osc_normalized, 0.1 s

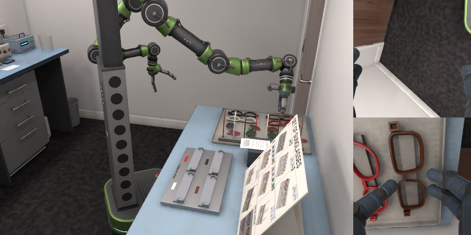R 646 -478 951, 0 0 -100, 56 83 0, 38, tips 0 -28 145, 12 27 147, -12 27 147. L 235 192 919, 51 -16 -84, -82 20 -53, 126, tips 0 75 145, 12 -74 147, -12 -74 147. Base. Camera -316 -1705 1652, 28 85 -44, 95 -32 -2

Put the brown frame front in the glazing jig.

[0.003, 0.001, -0.031, 0.000, 0.000, 0.000, 0.40, 0.000, 0.000, 0.000, 0.000, 0.000, 0.000, 0.000, 0.000, 0.000, 0.000, 0.000, 0.000, 0.000, 0.000, 0.000, -1.00, 0.000, 0.000, 0.000, 0.000, 0.000, 0.000, 0.000, 0.000, 0.000, 0.000, 0.000, 0.000]
